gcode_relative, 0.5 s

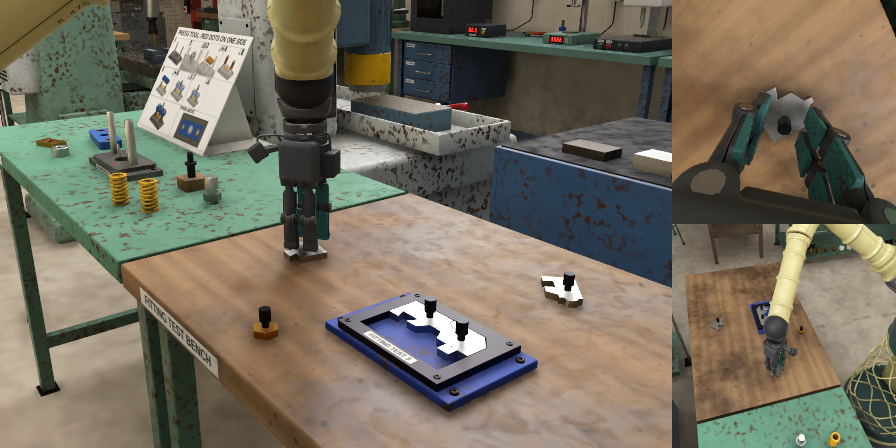R 734 -225 36, 0 0 -100, 94 34 0, 40. Camera 11 -863 406, 73 59 -35, 63 -78 -1

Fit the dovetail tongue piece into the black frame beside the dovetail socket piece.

G91 G1 X0.1 Y-0.2 Z-1.0 A0.0 B0.0 C0.0 S0.0
